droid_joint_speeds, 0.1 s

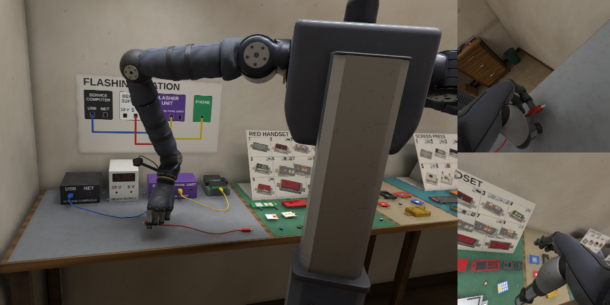R joints 71 44 -77 125 -137 89 -104, 492 -129 1115, 0 0 -100, 100 0 0, 96, tips 15 -12 123, 21 106 124, 4 106 125, -13 107 122, -28 104 102. L joints -11 85 -59 102 -101 59 34, 65 502 831, -3 14 -99, 97 23 0, 1, tips 18 -34 106, 19 -56 108, 7 -45 63, -10 -43 56, -22 -41 51. Torso joints 852. Base. Camera -783 142 1341, 95 15 -27, 18 -98 8

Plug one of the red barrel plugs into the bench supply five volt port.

[0.00, 0.00, 0.00, 0.00, 0.00, 0.00, 0.00, 0.00, 0.000, 0.000, 0.000, 0.000, 0.000, 0.000, 0.000, 0.000, 0.000, 0.000, 0.000, 0.000, 0.000, 0.000, 0.000, 0.07, 0.02, 0.01, 0.03, -0.41, 0.20, -0.35, 1.00, 0.000, 0.000, 0.000, 0.000, 0.000, 0.000, 0.000, 0.000, 0.000, 0.000, 0.000, 0.000, 0.000, 0.000, 0.000, 0.000, 0.000, 0.000, 0.00]
